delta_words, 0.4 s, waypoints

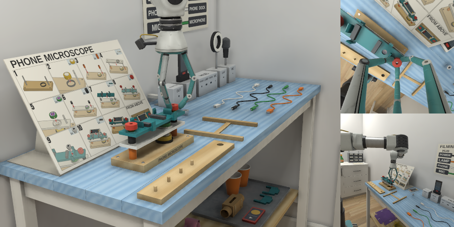R -2 305 1130, 0 100 0, 42 0 91, 23, tips 0 -18 199, 14 9 200, -17 10 199. Base. Camera 412, -1 28 96, 100 3 0

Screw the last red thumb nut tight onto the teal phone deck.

R right 1 down 1 tipaway 0 open 1t500529488i466479482m534479482 B500500500
